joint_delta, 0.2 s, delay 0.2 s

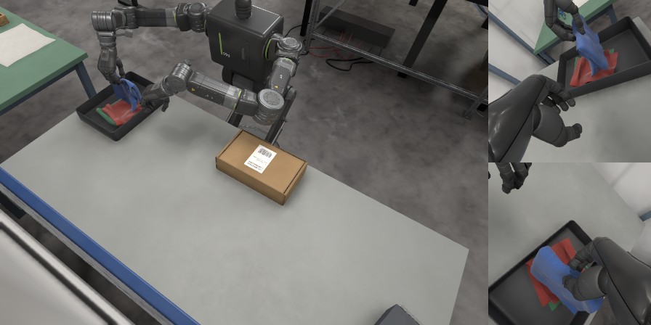R joints 83 63 -51 105 88 -95 26, 457 -300 1010, -28 5 -96, 93 28 -26, 0, tips 14 43 122, 18 58 125, 4 57 125, -13 52 122, -28 53 110. L joints 96 20 -76 91 91 -61 -1, 492 -81 1003, 3 -10 -99, -30 95 -10, 30, tips 15 -24 124, 21 -69 125, 4 -70 126, -12 -70 121, -27 -72 109. Torso joints 232. Base. Camera 1081 671 1883, -51 -31 -80, -55 83 3

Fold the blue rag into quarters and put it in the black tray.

R511489506490463521473500t505525488i502481492m500493497r500500499l500500500 L500500500500500500500499t500500500i499500501m500500500r500501500l499500500 B500500500
